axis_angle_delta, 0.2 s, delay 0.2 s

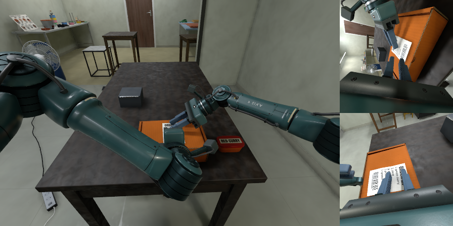R 558 -43 96, -1 82 -57, 100 2 0, 28. L 449 -28 132, 89 2 -46, -46 -2 -89, 14. Base. Head -3 36. Camera 116 -5 469, 81 -4 -58, -6 -100 0

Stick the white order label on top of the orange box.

right position: -2.4 -0.2 -0.3; rotation: -0.79 0.61 0.00 0.7
left position: -4.1 3.8 5.3; rotation: 0.08 1.00 -0.06 0.5; gripper: 5.4
base: 0.0 0.0 0.0
